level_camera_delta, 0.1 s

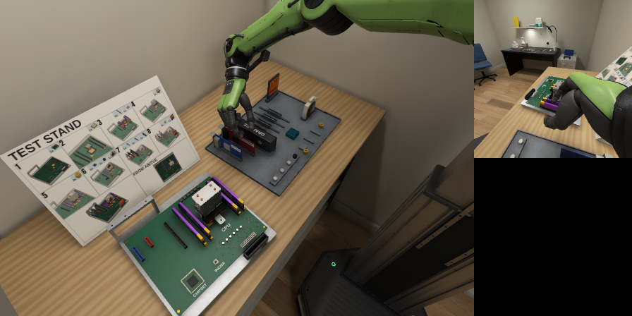R 20 538 532, 37 82 -44, -64 -12 -76, 20, tips 15 22 124, 16 72 125, 6 43 74, -10 40 66. Base. Camera 730, 0 78 63, 100 0 0

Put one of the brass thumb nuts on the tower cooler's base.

R544507529494499506490t500510498i501490498m500500498r500500499 B500500500
